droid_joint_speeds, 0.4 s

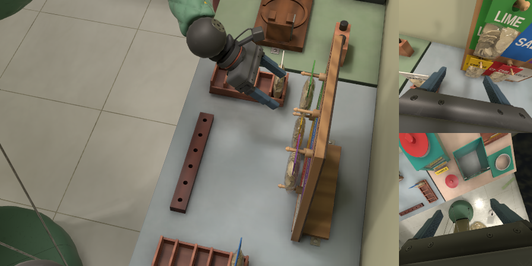R joints 131 50 -108 105 -61 97 -127, 693 -256 1227, 0 0 -100, 0 -100 0, 110. L joints 76 88 -85 130 33 -58 72, 687 506 915, 79 16 -60, 19 -98 -1, 86. Torso joints 567. Base. Camera 902 -349 1950, -25 52 -81, 90 43 -1

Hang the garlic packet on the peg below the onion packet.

[-0.01, 0.00, 0.00, -0.01, 0.00, 0.00, 0.00, 0.00, 0.10, 0.35, -0.12, -0.17, 0.23, 0.44, -0.35, 0.22, -0.002, 0.000, 0.000, 0.000]
